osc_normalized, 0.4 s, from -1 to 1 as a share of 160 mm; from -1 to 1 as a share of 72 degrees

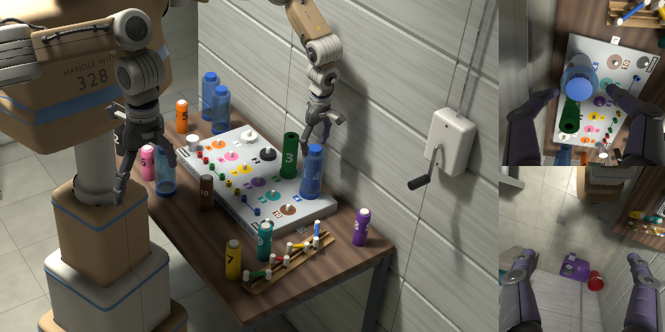R 368 -180 546, 0 0 -100, 0 100 0, 126, tips 0 -74 146, 0 74 147. L 328 521 216, 0 0 -100, -6 -100 0, 66, tips 0 42 146, 0 -40 146. Base. Camera 1146 -931 1410, -46 64 -61, 79 61 4

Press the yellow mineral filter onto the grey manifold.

[-0.004, -0.002, 0.001, 0.000, 0.000, 0.000, -1.00, 0.000, 0.000, 0.000, 0.000, 0.000, 0.000, 0.009, -0.470, 0.118, -0.004, -0.001, 0.200, -0.10, 0.000, 0.000, 0.000, 0.000, 0.000, 0.000, 0.000, 0.000, 0.000]
